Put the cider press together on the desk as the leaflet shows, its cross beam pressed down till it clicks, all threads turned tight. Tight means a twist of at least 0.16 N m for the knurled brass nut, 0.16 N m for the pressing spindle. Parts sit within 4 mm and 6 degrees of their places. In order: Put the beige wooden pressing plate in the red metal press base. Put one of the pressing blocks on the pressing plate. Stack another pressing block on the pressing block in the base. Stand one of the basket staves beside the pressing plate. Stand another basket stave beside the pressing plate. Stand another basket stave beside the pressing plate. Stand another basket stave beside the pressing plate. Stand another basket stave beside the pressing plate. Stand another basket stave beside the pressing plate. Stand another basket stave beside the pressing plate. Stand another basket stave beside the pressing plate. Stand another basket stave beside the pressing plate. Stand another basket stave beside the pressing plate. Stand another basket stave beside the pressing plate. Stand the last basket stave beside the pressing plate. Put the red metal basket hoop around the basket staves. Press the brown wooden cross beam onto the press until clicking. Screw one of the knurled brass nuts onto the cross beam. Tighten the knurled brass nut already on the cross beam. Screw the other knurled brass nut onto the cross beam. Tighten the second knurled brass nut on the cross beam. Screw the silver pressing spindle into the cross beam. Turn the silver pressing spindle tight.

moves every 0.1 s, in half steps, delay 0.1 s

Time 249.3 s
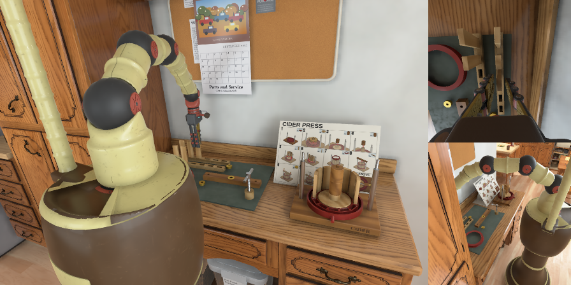C524 R464645586500600499540500592028e450514501

R500496496
hold
R502496496502500499479
hold
R501496497
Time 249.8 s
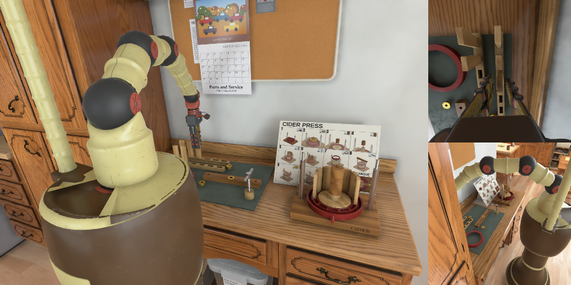C524 R464645586501600500540500592028e450514501

hold
hold
hold
hold
R500496496
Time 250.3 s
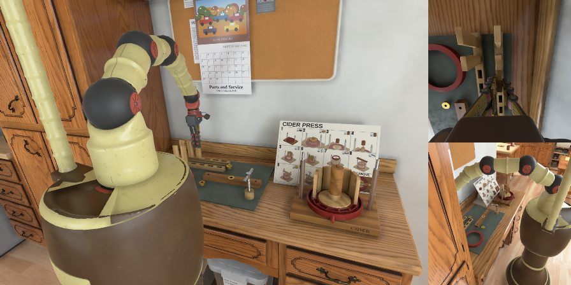C524 R464646586501600500540499592012e450514501

hold
R500496496500500500496
R501492497
R501476497
R501456494
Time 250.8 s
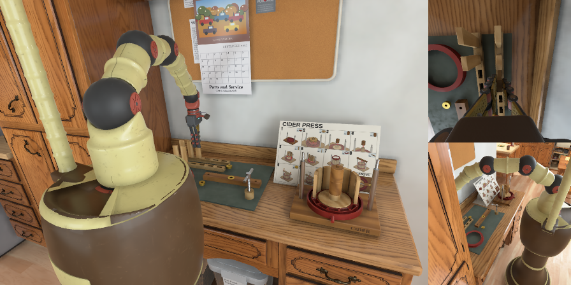C524 R463645586501600500540500592011e450514501

R507440486501502502500
R517434470498504501500
R529436446498510501500
R541444424498514501500
R550452408500516500500
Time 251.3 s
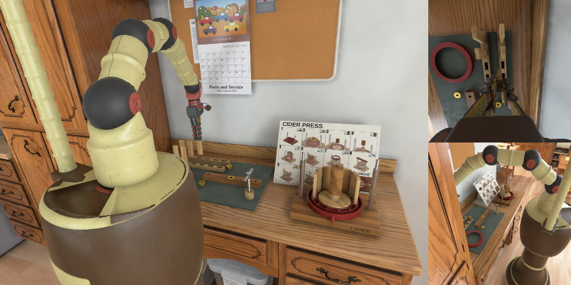C524 R468631578501600501545499589011e452500496

R555458405500516500500
R556466402497518499500
R556470402497518499500
R556472402497516499500
R558474401497516499500
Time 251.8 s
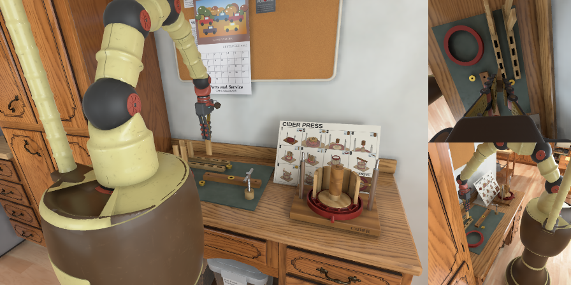C524 R482622553501600501558499582011e459480481

R558474401497516499500
R557474399498518501500
R557476399498518501500
R558478401497516499500
R556476402497516499500
